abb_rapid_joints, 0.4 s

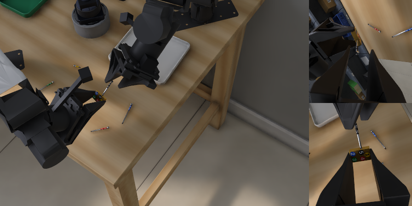R joints 22 21 106 60 45 84, 301 -40 889, -36 63 -69, 90 44 -7, 30. L joints 39 -7 125 19 70 40, 285 9 916, 28 -67 -69, 23 74 -63, 32. Camera 826 -34 1676, -51 12 -85, 28 96 -3
T_ROB_R: MoveAbsJ [21.9,21.4,106.2,60.3,44.6,84.1], vmax, fine, tool0;
T_ROB_R: g_MoveTo 29.7;
T_ROB_L: MoveAbsJ [38.9,-7.2,125.5,19.0,69.7,39.8], vmax, fine, tool0;
T_ROB_L: g_MoveTo 32.0;

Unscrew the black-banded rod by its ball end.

T_ROB_R: g_MoveTo 19.6;
T_ROB_L: MoveAbsJ [45.7,-7.1,122.1,21.2,74.7,-6.7], vmax, fine, tool0;
T_ROB_L: g_MoveTo 31.4;
